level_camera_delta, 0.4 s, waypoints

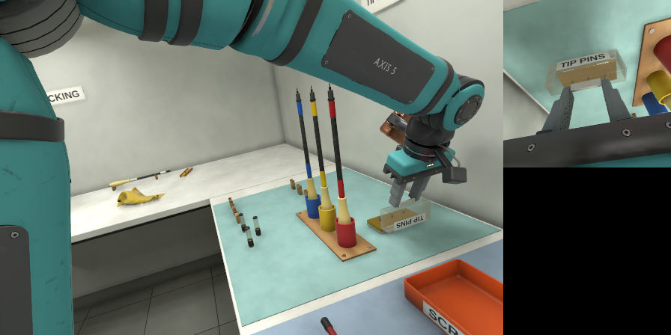R 280 280 516, -9 92 37, -97 0 -23, 40. Base. Camera 1092, -6 28 96, 98 20 0

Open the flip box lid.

R500500500500500500514 B500500500
